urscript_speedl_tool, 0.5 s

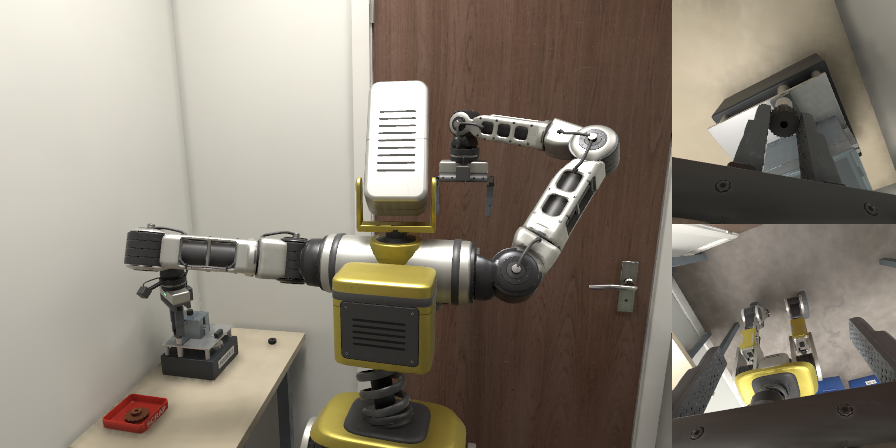R 302 242 1152, 0 100 0, 96 0 -29, 110. L -444 566 1211, 0 100 0, -59 0 81, 25. Base. Camera 707, -1 23 97, 100 2 0

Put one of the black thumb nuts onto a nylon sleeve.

speedl(in_tool([0.000, 0.000, 0.000, 0.00, 0.00, 0.00]), a=5) # right
rq_move(0) # right
speedl(in_tool([0.000, 0.001, 0.008, 0.00, 0.00, 0.21]), a=5) # left
rq_move(254) # left
set_base([0.000, 0.000, 0.000])
